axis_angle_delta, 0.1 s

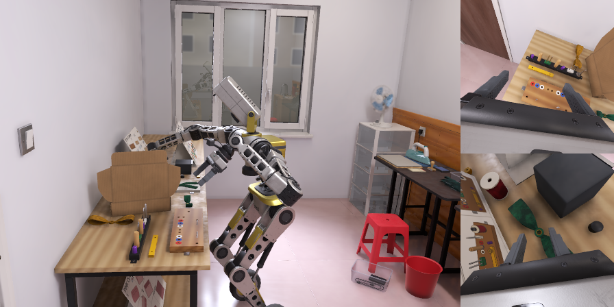R 358 -667 64, -41 -51 -76, -78 63 0, 46. L 420 317 315, 73 -10 -68, -14 -99 -1, 110. Base. Camera 845 1661 800, -37 -89 -26, -93 38 3

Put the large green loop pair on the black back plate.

right position: -0.7 -0.8 -1.7; gripper: 5.0
left position: 0.0 0.0 0.0
base: 0.0 0.0 0.0
